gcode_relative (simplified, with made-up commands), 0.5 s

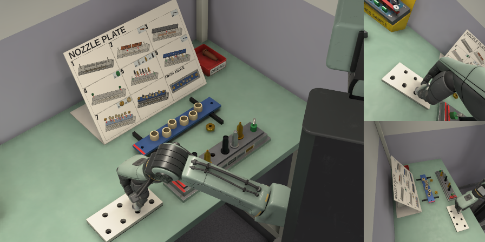R 96 503 70, 0 1 -100, 53 85 0, 3, tips 20 40 148, 22 71 150, 8 53 81, -13 48 73. Base. Camera -728 100 1235, 68 22 -70, 30 -96 -2

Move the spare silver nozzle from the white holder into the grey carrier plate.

G91 G1 X-0.1 Y-0.1 Z9.3 A0.0 B0.0 C0.0 S0.0
M100 (middle) 0.1 1.2 -3.9
M100 (ring) 0.0 1.9 -4.6
